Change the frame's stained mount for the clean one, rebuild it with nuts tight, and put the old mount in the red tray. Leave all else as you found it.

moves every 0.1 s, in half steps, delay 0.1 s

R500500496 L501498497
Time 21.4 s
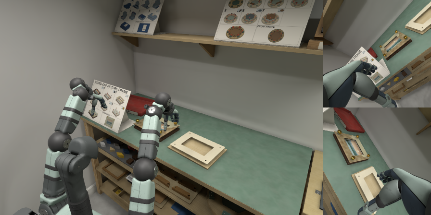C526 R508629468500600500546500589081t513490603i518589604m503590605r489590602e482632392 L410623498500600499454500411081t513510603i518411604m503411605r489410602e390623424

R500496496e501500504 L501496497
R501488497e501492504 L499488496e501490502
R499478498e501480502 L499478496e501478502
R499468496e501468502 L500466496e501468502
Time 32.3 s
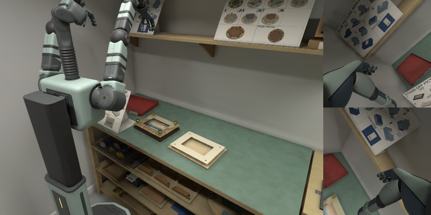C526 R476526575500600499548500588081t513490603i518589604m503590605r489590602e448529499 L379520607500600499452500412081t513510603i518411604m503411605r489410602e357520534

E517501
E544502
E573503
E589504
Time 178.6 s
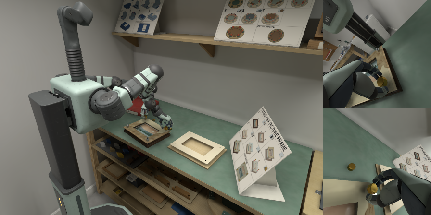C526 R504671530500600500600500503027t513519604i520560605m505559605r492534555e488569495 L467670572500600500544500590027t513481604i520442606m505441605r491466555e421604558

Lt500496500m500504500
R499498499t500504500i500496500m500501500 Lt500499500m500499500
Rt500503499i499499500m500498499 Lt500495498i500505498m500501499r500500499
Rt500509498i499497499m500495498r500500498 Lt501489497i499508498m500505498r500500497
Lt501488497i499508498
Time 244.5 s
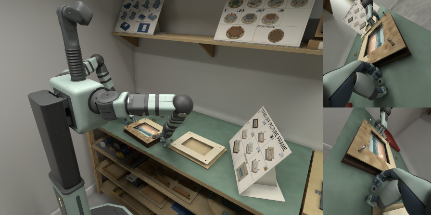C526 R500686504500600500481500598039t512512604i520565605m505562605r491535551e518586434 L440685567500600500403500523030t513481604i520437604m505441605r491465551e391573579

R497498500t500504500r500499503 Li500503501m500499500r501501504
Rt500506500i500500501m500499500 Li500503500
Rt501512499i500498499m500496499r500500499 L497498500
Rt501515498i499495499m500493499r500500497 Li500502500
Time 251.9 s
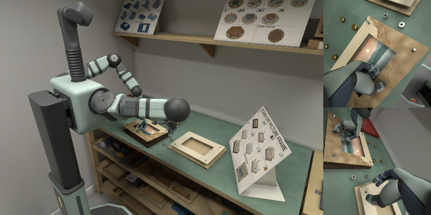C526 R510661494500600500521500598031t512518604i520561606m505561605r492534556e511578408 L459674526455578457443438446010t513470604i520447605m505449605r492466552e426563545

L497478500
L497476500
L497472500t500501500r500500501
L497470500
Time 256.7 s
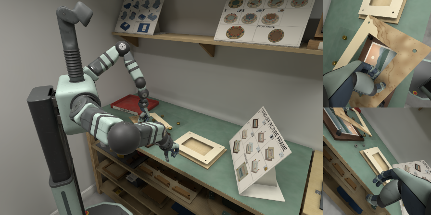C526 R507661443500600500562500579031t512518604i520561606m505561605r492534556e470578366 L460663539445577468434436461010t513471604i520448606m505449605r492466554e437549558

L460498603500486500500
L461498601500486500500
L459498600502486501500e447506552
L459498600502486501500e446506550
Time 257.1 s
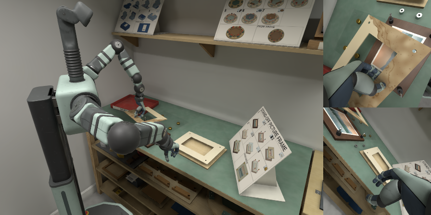C526 R507661443500600500562500579031t512518604i520561606m505561605r492534556e470578366 L451663560448577462438436455010t513471604i520448606m505449605r492466554e425549570

L459498600500484500500e450506541
L460496603500484500500e455508534
L461498601500486500500
L462498599500486500500
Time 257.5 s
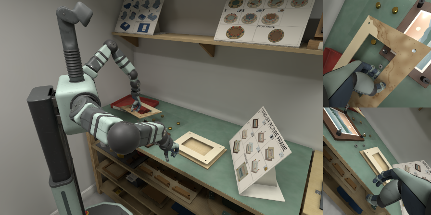C526 R507661443500600500562500579031t512518604i520561606m505561605r492534556e470578366 L444663580453576456443435449010t513471604i520448606m505449605r492466554e414550578

L462498599500486500500
L462496599502486501500
L460496598501486503500
L460498598499486502500
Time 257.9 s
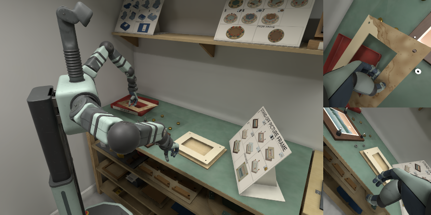C526 R507661443500600500562500579031t512518604i520561606m505561605r492534556e471578366 L436663601457576451450435443010t513471604i520448606m505449605r492466554e408554583

L462498592500488500500
L465498585500488500500
L470498572502490501500
L475498559502490501500
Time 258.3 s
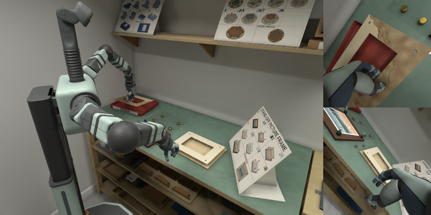C526 R507661443500600499562500579031t512518604i520561606m505561605r492534556e471578366 L429663620461575447455434439010t513471604i520448606m505449605r492466554e406560587

L480498550501492498500
L481498544501494498500
L487498527
L495498509500498500500
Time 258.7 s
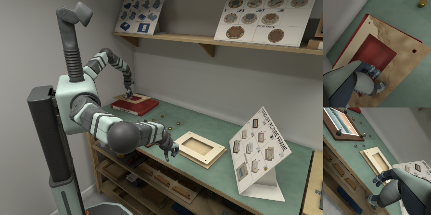C526 R507661443500600499562500579031t512518604i520561606m505561605r492534556e471578366 L425663629464575445458434437010t513471604i520448606m505449605r492466554e405565589

hold
hold
hold
hold
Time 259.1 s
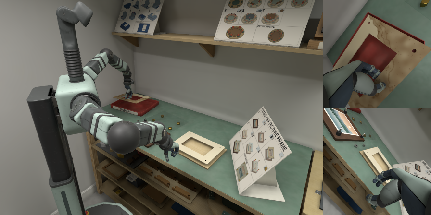C526 R507661443500600499562500579031t512518604i520561606m505561605r492534556e471578366 L425663629464575445458434437010t513471604i520448606m505449605r492466554e405566589

L498498499
hold
L502506501503498499500
L510524506507496498500
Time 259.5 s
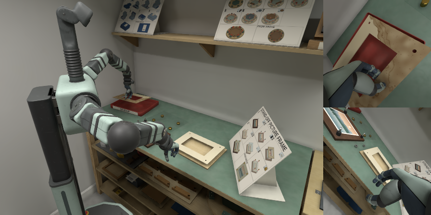C526 R507661443500600499562500579031t512518604i520561606m505561605r492534556e471578366 L426664630465576445459435436010t513471604i520448606m505449605r492466554e405566589

L517542511511494498500
L521552512513494499500
L520556510511494500500
L513552505
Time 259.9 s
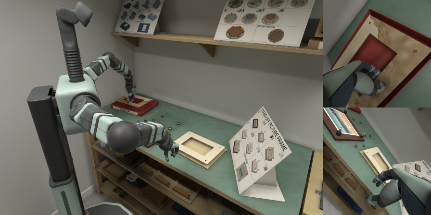C526 R507661443500600499562500579031t512518604i520561606m505561605r492534556e471578366 L430674633467580450462440430010t513471604i520448606m505449605r492466554e409574590

L504544501497500501500
L499532497
L499520497
hold
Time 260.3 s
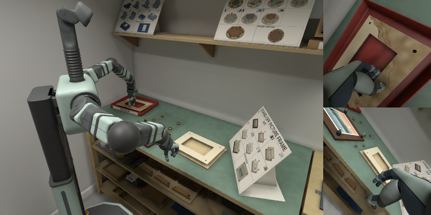C526 R507661443500600499562500579031t512518604i520561606m505561605r492534556e470578366 L431682633466579449462439431010t513471604i520448606m505449605r492466554e412582591

L499500497500500500500
hold
hold
hold
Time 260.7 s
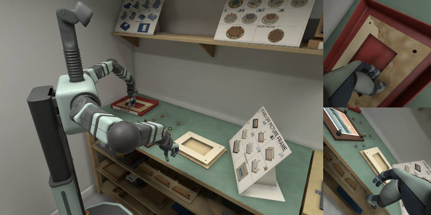C526 R507661443500600499562500579031t512518604i520561606m505561605r492534556e470578366 L431682633466579448462438431010t513471604i520448606m505449605r492466554e412582591

hold
L499496497
hold
L499496497
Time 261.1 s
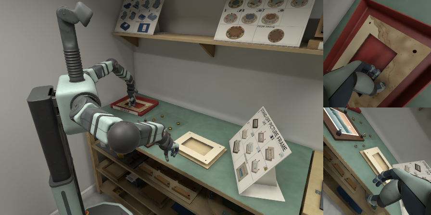C526 R507661443500600499562500579031t512518604i520561606m505561605r492534556e471578366 L431682633466579448462438431010t513471604i520448606m505449605r492466554e412582591

hold
hold
Lm500500501
L499496497i500501500m500500501
L499494497i500499500m500500499
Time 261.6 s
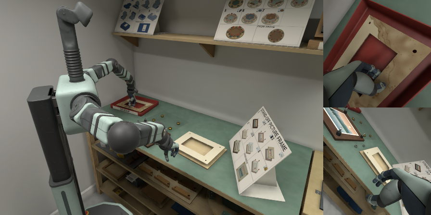C526 R507661443500600499562500579031t512518604i520561606m505561605r492534556e471578366 L431682633466579448462438431011t513471604i520447606m505448606r492466554e412582591

L498494499t500501500m500500499
L498494499t500502500i500499500m500499499
Li500499500
L499496497t500504500i500498499m500497499
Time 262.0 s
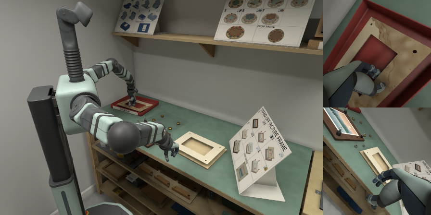C526 R507661443500600499562500579031t512518604i520561606m505561605r492534556e471578366 L431681633466579448462438431014t513472604i521445606m505447605r492466554e412581591

L500496500t500506500i500496499m500495499
L511494517508500495500t500506501i500495500
L520492536516500491500t500503500i500497500m500497500
L523480541517500489500t501500500i499500500m500500501
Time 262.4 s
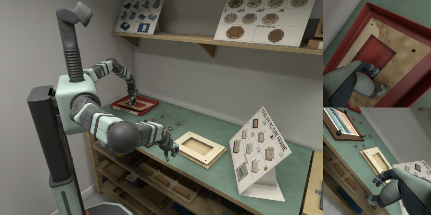C526 R507661443500600499562500579031t512518604i520561606m505561605r492534556e471578366 L433680637469582453460444427024t513478604i521441606m505442605r492466554e412582591

L522466538517500489500t500499500i500501500
L514454525m500502500
L503450508
L498466499i500501500r500500501
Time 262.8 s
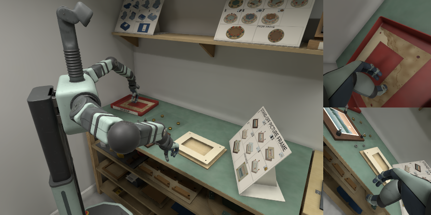C526 R507661443500600499562500579031t512518604i520561606m505561605r492534556e470578366 L437672643472587459458451424022t513477604i520442606m505443605r492466554e411577590

Lt500501500m500499500
Lm500499500
Lr500501501
hold
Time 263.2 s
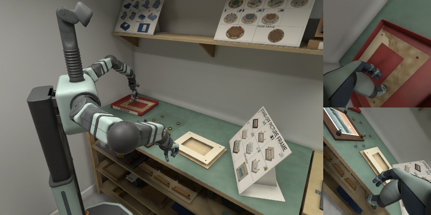C526 R507661443500600499562500579031t512518604i520561606m505561605r492534556e471578366 L437671643472587459458451424023t513478604i520442605m505443605r492466555e411576590

L499498497
L500484496t500504500i500497500m500497500
L501462492t500505500i500496500m500496500
L506450479501504498500
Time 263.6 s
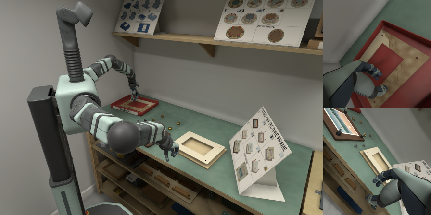C526 R507661443500600499562501579031t512518604i520561606m505561605r492534556e471578366 L437667643472587459458451424028t513481604i520440605m505440605r492467556e410573590

L514454458502510494500
L519468441504522491500
L523482430505534487500e469452492
L527494420507540483500
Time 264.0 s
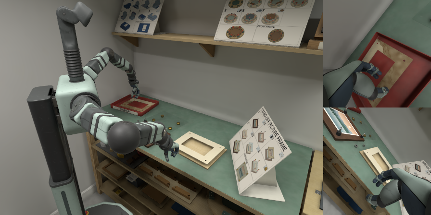C526 R507661443500600500562500579031t512518604i520561606m505561605r492534556e471578366 L442661631473590466443456430032t513483604i520438605m506439605r492467556e405561587

L529498410507542483500
L531498405506542485500
L532498401504540484500
L532498401505540483500
